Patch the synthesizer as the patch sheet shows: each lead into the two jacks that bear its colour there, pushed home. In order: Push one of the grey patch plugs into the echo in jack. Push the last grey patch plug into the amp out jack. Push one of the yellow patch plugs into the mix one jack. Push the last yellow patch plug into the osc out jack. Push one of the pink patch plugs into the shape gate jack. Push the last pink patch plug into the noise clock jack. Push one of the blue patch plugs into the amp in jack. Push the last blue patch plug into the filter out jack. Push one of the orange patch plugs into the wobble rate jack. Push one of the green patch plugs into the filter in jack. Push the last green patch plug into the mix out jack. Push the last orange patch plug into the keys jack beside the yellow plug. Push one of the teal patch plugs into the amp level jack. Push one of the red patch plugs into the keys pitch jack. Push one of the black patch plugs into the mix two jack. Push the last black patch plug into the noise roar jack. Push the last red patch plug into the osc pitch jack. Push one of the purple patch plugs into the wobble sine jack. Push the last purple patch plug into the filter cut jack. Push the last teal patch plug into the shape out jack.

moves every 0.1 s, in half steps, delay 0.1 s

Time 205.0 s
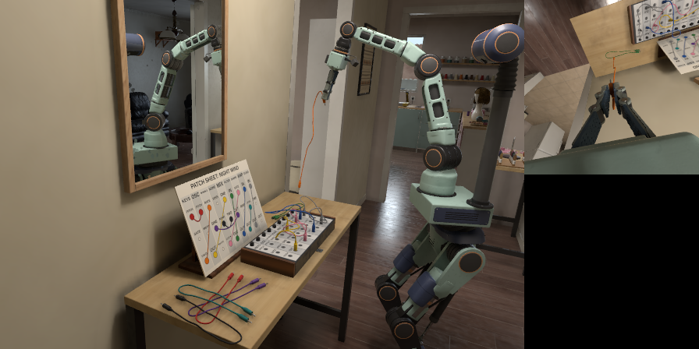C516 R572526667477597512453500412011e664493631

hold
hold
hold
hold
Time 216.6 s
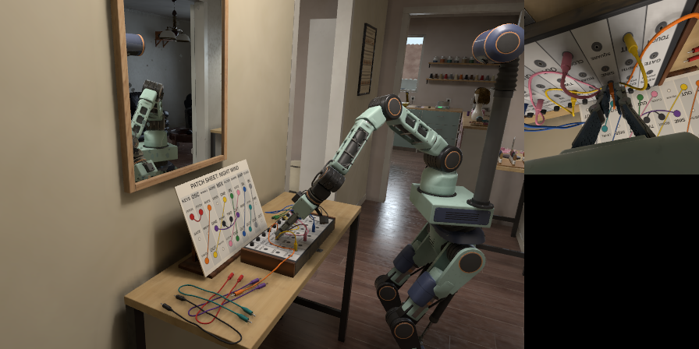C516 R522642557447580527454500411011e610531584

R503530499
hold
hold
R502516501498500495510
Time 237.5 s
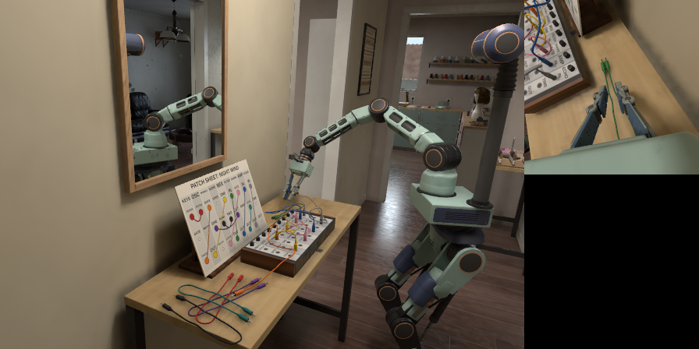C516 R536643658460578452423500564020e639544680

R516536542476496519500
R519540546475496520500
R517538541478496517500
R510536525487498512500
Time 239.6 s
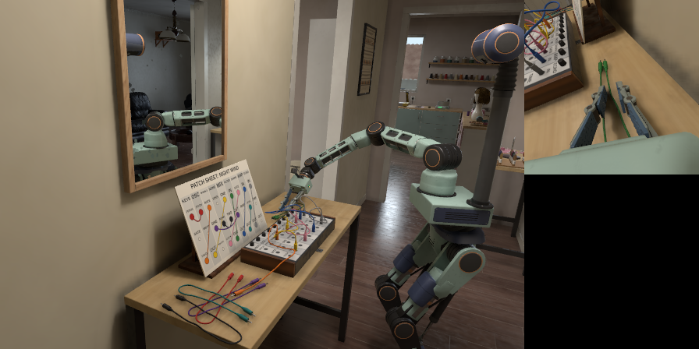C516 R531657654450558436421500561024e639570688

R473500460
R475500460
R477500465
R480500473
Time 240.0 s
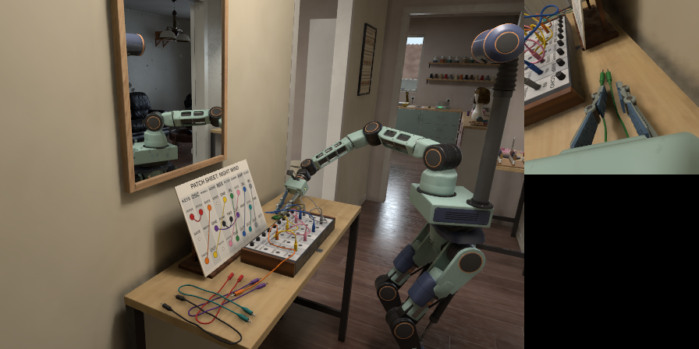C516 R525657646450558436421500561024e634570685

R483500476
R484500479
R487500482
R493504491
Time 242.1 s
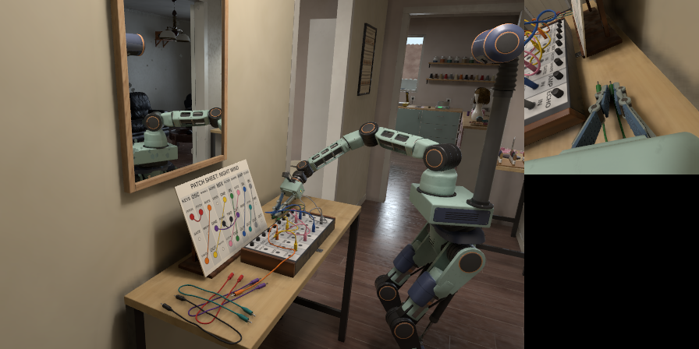C516 R521657639450558435421500561011e631570682

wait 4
R499502502
hold
hold
R501486503
R504468506
R513442518e522466510
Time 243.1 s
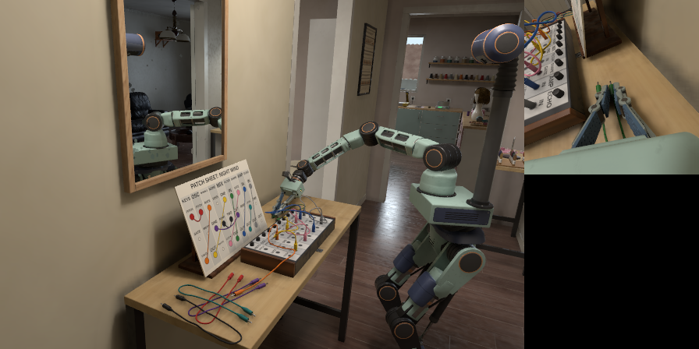C516 R521654640450558436421500562011e632567683

R522428532e534454513
R531418548
R536416552
R535410548
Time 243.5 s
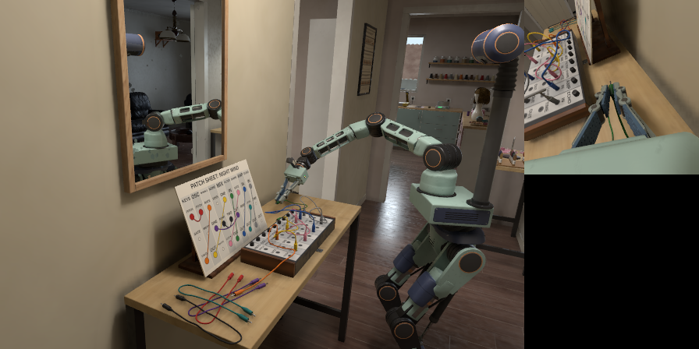C516 R527637649450558436421500562011e640556685

R532404540
R527400525e538442495
R521398512e533444491
R515394501e528442483
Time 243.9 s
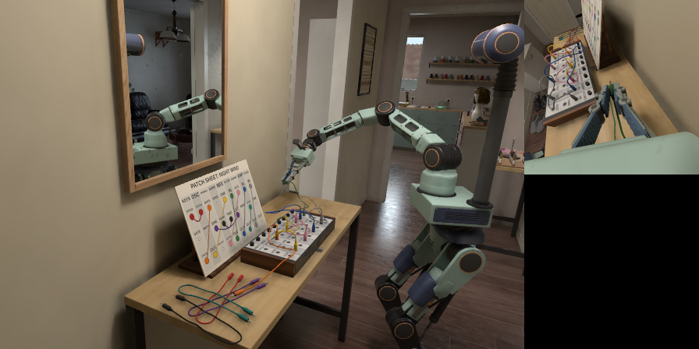C516 R533615655450558436421500562011e649542684

R511390494
R506392485500498500500
R503390482500496500500
R502392477503494497500
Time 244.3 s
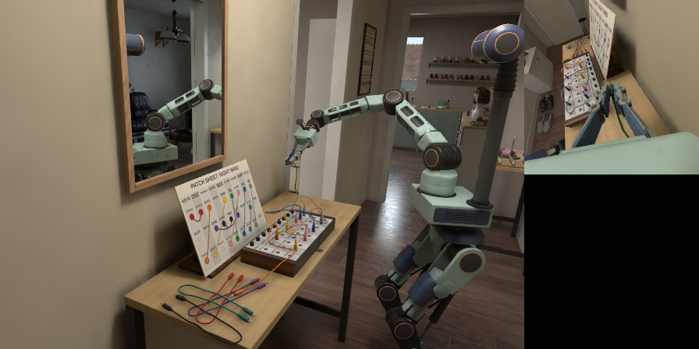C516 R535591653451558436421500561011e653529678

R505394476507490494500e491456462
R510394474512484492500
R516396476514478491500
R525398480517476489500
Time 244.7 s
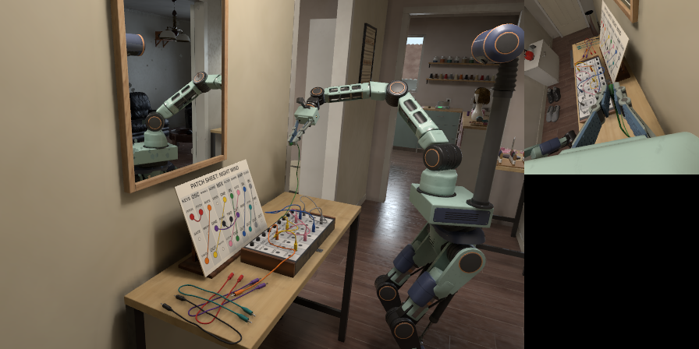C516 R538568648462567436414500551011e649520668

R532404484519476490500
R535424492516478491500
R536448497511482494500
R537470504510486495500
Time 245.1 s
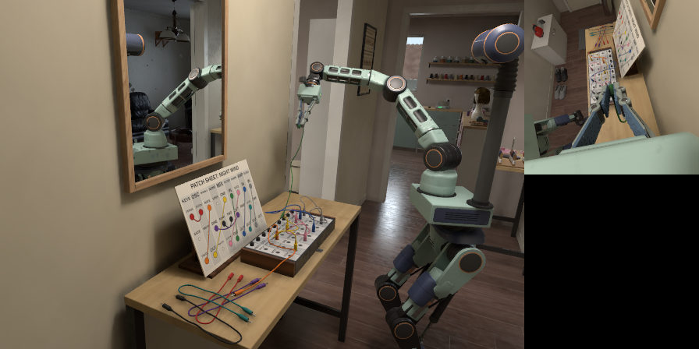C516 R545551646475576440407500538011e644516661

R545484505510488495500
R548498503510488497500e526484499
R550506504510486497500
R556498504514484497500
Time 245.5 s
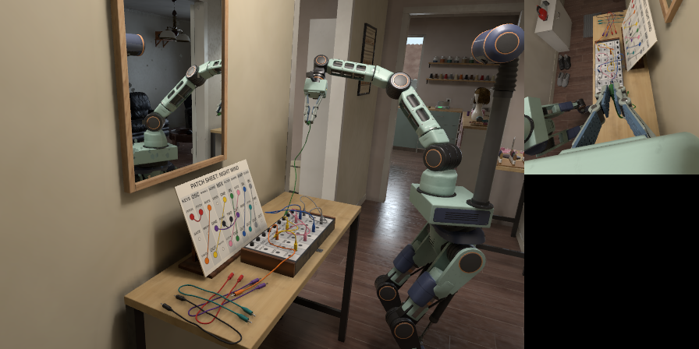C516 R555550647482581444404499529011e649512659

R561484502517480494500
R566486502519480495500
R561498504517480494500
R559510503515482495500
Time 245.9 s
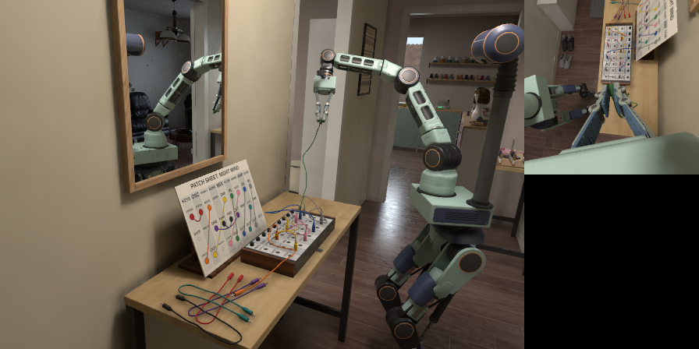C516 R568548647492588453401499515011e656505654

R553520501512484496500e536478484
R544522502511486498500e533482487
R535520503510490497500
R525518501507492498500
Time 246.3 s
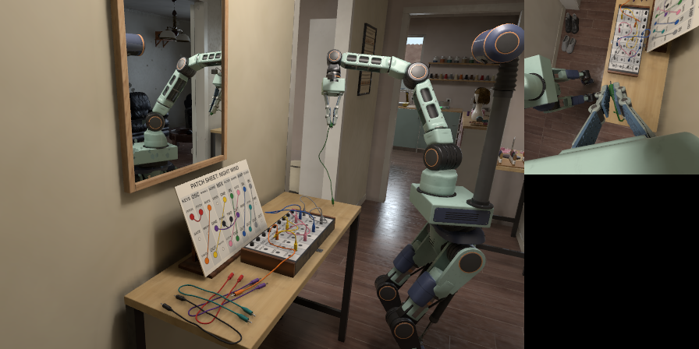C516 R578552648498592461400500505011e663501650

R517516500505494498500
R511514500504494500500
R503516499504494500500
R502532494509492499500
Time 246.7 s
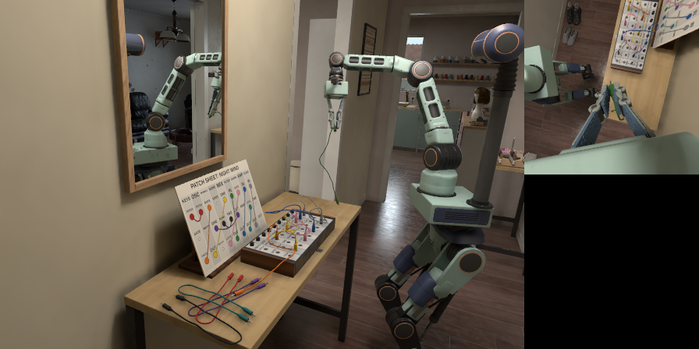C516 R581556648500593464400500500011e665500649

R504550491515486501500
R502568484519478501500
R498576478523474502500e500492483
R488580470526474506500e496492481
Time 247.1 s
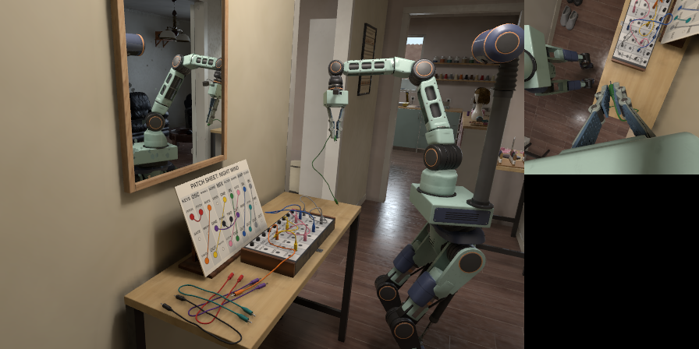C516 R581570644504597477401501485011e665498645

R484574464525472507500
R476572457525472507500
R468566454525472507500
R466564448524472509500
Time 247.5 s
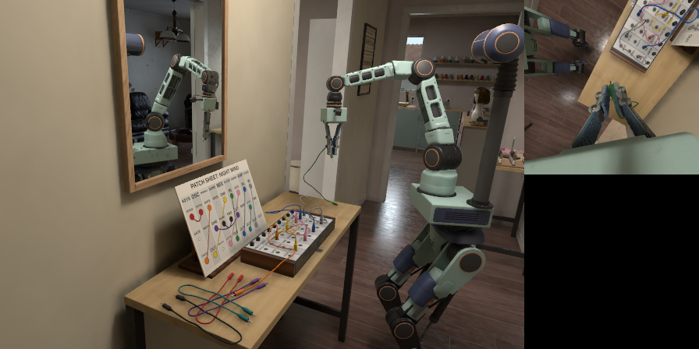C516 R576586636503600496406501465011e661497641

R461562444523472513500
R456558442520472514500e462508488
R453558439520472514500e453512488
R449556438520472514500e450514481
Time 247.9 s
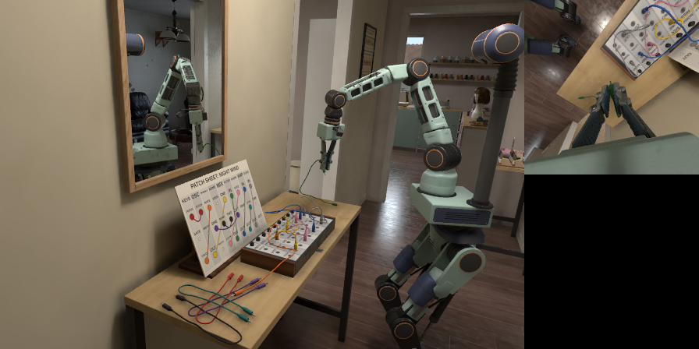C516 R567599623493599513416501446011e651499637

R449554433521472517500e445516475
R447552432519472518500
R443552431518472520500
R442552428516470519500
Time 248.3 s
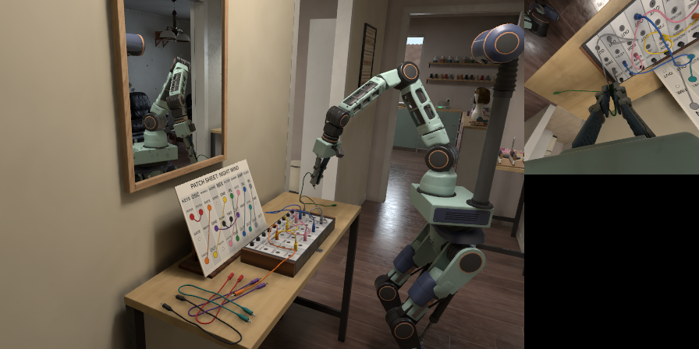C516 R556611609477594524429501429011e639503631

R442550428516470521500
R441550430515472523500e442530463
R443550431513474522500
R451552443510478519500
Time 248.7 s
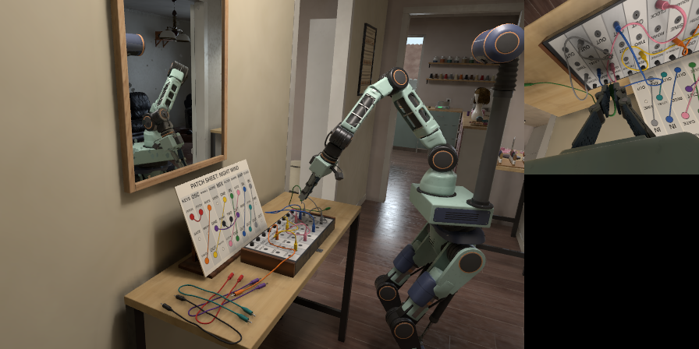C516 R543622593457586527446500416011e625510622

R463552458507482515500
R477552476503490510500
R490552492500496504500
R497542503
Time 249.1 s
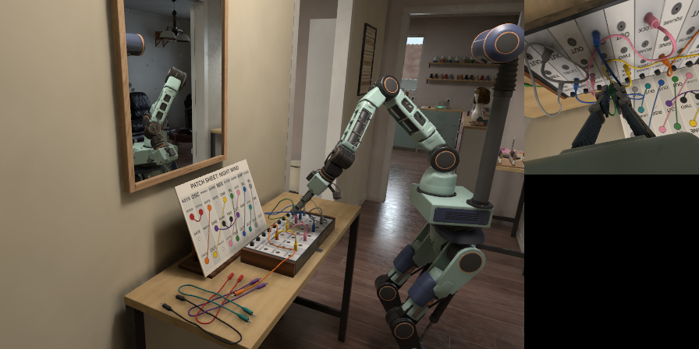C516 R538634586449582526454499411011e617517617

R499528504
R500512500
hold
hold
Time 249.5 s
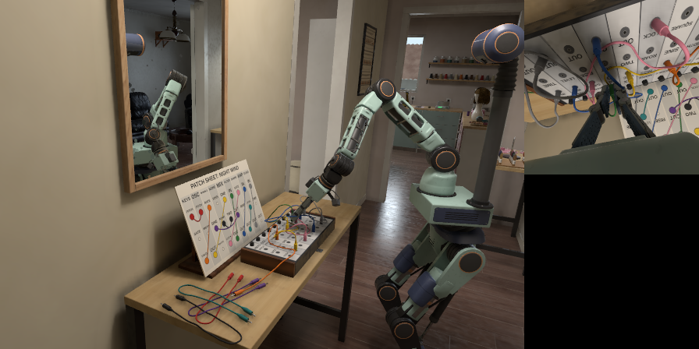C516 R538637586449582526454499411011e615519616

hold
R500504500501500503500
R500508500502500505500
R500512500
R499514502e490512503
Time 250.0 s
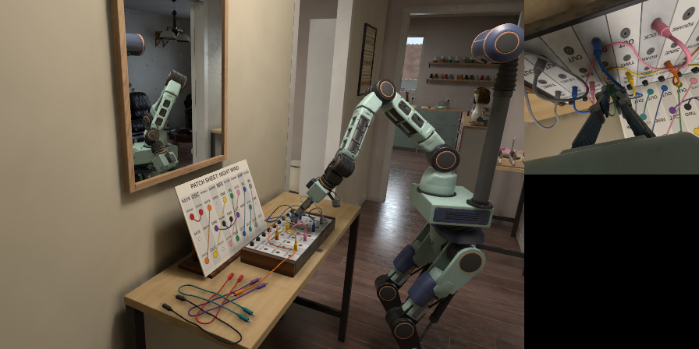C516 R538639586447581526454499411011e614520615

R499516502e490514505
R500516500
R500510500
R500508500500500500500
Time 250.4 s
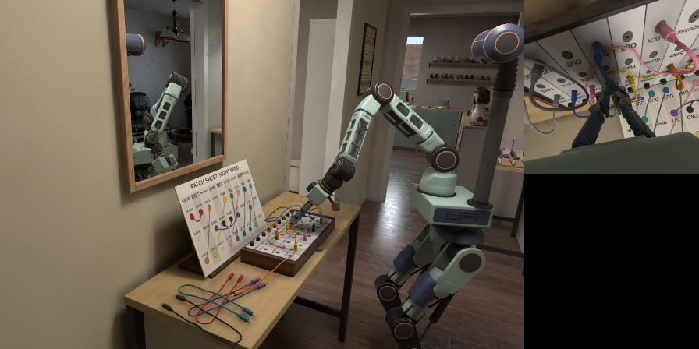C516 R538641587446580527454499411011e613522616

hold
hold
R500514500
R500522500
